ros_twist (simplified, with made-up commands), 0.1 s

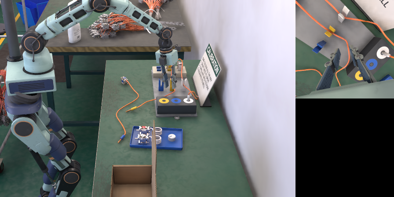R 667 -83 886, 14 -5 -99, 68 -72 13, 32. Base. Camera 90 -1841 1887, 22 83 -51, 97 -24 2

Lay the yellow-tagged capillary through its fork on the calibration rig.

twist: {linear: {x: -0.163, y: -0.086, z: 0.086}, angular: {x: -0.24, y: 0.51, z: -0.36}}
gripper: {position: 0.032}
cmd_vel: {linear: {x: 0.000, y: 0.000}, angular: {z: 0.00}}
